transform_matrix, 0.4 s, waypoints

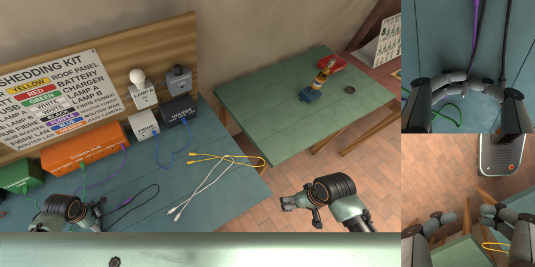R 266 -338 78, 0 0 -100, 0 100 0, 37, tips 0 -27 130, 12 26 131, -12 26 131. L 234 391 -2, 0 1 -100, -81 -58 -1, 4, tips 0 8 126, 12 -10 130, -12 -16 127. Base. Head 0 58. Camera 119 0 817, 52 0 -85, 0 -100 0
right matrix: -1.000 -0.004 0.003 0.266 -0.004 1.000 0.003 -0.338 -0.003 0.003 -1.000 0.078; gripper: 0.037; thumb: 0.000 -0.027 0.130; index: 0.012 0.026 0.131; middle: -0.012 0.026 0.131
left matrix: 0.585 -0.811 0.005 0.234 -0.811 -0.585 0.005 0.391 -0.001 -0.007 -1.000 -0.002; gripper: 0.004; thumb: 0.000 0.008 0.126; index: 0.012 -0.010 0.130; middle: -0.012 -0.016 0.127
base: 0.000 0.000 0.000
head: 0.001 1.020

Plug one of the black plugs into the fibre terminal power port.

right matrix: -1.000 -0.004 0.003 0.266 -0.004 1.000 0.004 -0.338 -0.003 0.004 -1.000 0.078; gripper: 0.036; middle: -0.012 0.027 0.131
left matrix: 0.536 -0.844 0.000 0.243 -0.844 -0.536 0.001 0.382 -0.001 -0.001 -1.000 0.032; gripper: 0.000; thumb: 0.000 -0.006 0.116; index: 0.012 0.007 0.120; middle: -0.012 -0.002 0.122
head: -0.001 1.018
